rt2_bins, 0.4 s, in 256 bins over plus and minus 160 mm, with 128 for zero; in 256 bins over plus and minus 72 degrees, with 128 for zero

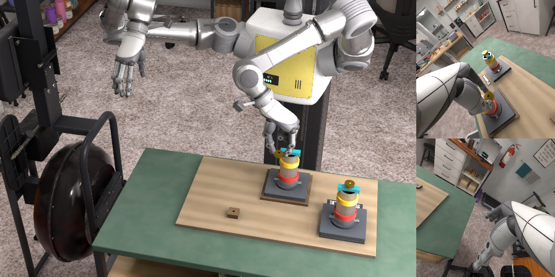R 594 -320 1121, 0 0 -100, 100 0 0, 104, tips 9 -10 133, 25 112 135, 7 113 135, -11 113 131. L 643 154 1037, 2 -1 -100, 5 -100 1, 11, tips 15 -31 134, 17 -66 135, 7 -49 67, -11 -46 60. Base. Camera 1946 521 2029, -75 -33 -58, -40 92 -1

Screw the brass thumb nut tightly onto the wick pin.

0 128 128 128 128 128 128 0 128 128 128 128 128 128 128 128 128 128 128 128 93 141 142 128 128 138 255 128 128 128 128 128 128 128 128 128 128 128 128 128 128 128
